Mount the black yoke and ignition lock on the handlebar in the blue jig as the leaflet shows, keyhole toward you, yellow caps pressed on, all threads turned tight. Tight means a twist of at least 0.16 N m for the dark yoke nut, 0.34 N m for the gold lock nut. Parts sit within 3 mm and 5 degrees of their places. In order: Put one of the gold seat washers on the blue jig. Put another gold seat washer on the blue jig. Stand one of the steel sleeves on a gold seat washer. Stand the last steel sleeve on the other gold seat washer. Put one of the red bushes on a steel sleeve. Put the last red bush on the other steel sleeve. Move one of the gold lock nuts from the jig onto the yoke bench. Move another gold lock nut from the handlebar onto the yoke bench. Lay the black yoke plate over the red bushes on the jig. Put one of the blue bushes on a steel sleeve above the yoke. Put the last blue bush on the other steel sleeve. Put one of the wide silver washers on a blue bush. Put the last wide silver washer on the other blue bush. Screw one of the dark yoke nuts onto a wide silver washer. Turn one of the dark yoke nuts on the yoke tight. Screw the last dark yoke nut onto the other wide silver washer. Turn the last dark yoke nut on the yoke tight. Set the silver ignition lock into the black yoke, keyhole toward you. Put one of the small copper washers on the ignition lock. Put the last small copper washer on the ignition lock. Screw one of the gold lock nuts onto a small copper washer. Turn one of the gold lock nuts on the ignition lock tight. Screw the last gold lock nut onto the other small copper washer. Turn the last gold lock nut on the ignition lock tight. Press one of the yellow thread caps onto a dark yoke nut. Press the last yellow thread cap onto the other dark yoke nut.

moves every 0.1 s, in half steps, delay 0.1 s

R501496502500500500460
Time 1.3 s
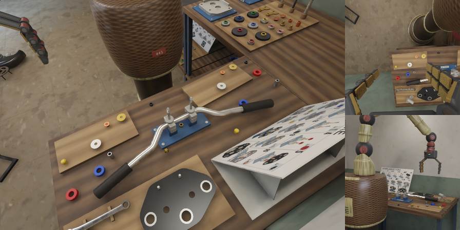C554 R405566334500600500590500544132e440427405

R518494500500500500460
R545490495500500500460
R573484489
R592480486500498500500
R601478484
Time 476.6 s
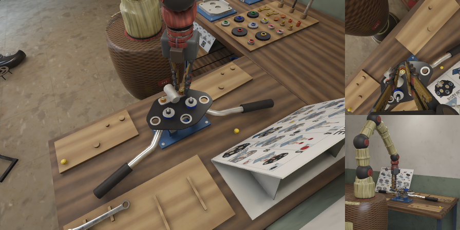C554 R502608357500600500598500478018e473463422

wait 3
R498498501500500500490
hold
hold
R498496501500502500500
R498496501500504500500
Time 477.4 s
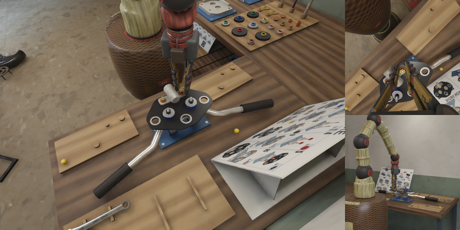C554 R502608357500600500598500479018e473463422

R500496502500512500500
R502498500500542500500
R504498499498576500500
R505498497498596500500
R505496495500600500500
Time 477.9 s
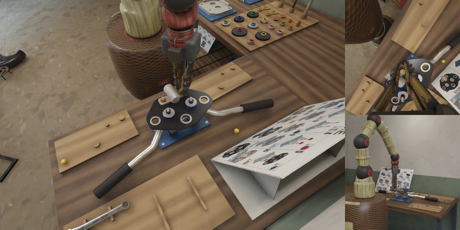C554 R503608357500600500588500452013e474463422

R505496495500598500500
R503498495498592500500
R503498497498560500500
hold
hold
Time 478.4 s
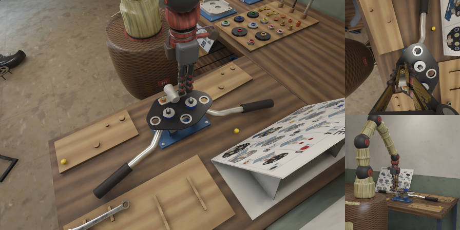C554 R504608356500600500529500404013e474463421

hold
R500498502500500500500
hold
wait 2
R500496502499498498510
R500496500499498498505
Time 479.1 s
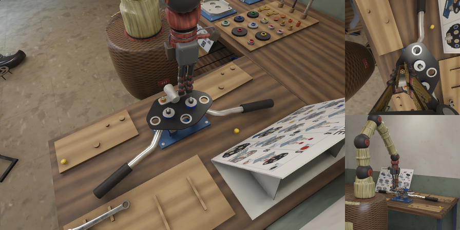C554 R504608356499600500527501404013e475463421

R500496500499496498500
R500496502500488500500
R499496504500456500500
R497498505500422498500
R492498508500404498500
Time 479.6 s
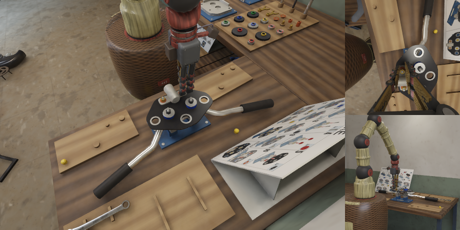C554 R504608356500600500547500411018e474463421

R490498508500400498500
R490496506500402500500
R491498502500408500500
R494498501500440500500
R496498501
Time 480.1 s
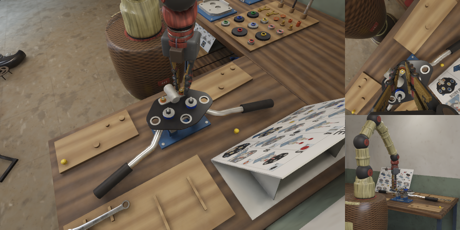C554 R503608357500600500597500475018e473463422

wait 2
R498496501500500500490
hold
R498496501500502500500
hold
R498498501500504500500
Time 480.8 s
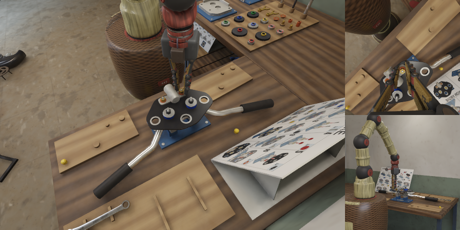C554 R502608357500600500598500479016e473463422

R500498500500512500500
R502498500500542500500
R504498499500576500500
R505498497498594500500
R505498497498600500500
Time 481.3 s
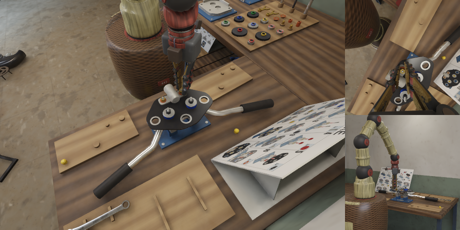C554 R503608357500600500583501445013e474463422

R505498495498600500500
R503498495498592500500
R503498497499558498500
R502498500499524498500
hold
